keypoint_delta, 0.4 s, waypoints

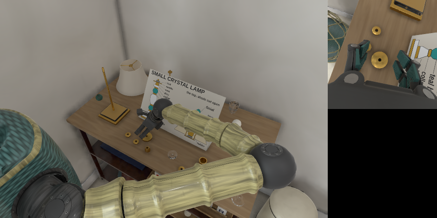R -121 873 733, -43 86 26, 50 -1 87, 71. Base. Camera 943, -2 71 70, 100 3 0

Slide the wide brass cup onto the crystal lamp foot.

R532525475449445558470447544 B500500500
